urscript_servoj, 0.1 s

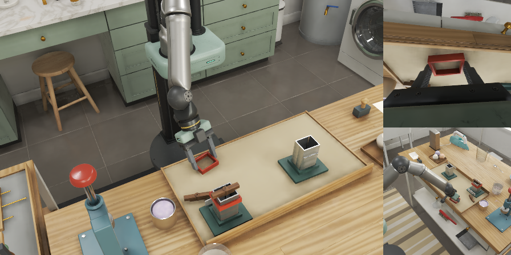R joints 16 44 -8 93 49 27 -73, 669 -186 26, 46 10 -88, -20 98 0, 67. Torso joints 523. Base. Camera 1377 -509 898, -68 28 -68, 43 90 -6
servoj([0.2780, 0.7752, -0.1376, 1.6185, 0.8553, 0.4695, -1.2796])
rq_move(100)
set_torso([0.523])
set_base([0.000, 0.000, 0.0000])

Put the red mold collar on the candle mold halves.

servoj([0.2735, 0.7673, -0.1423, 1.6210, 0.8511, 0.4742, -1.2728])
rq_move(124)
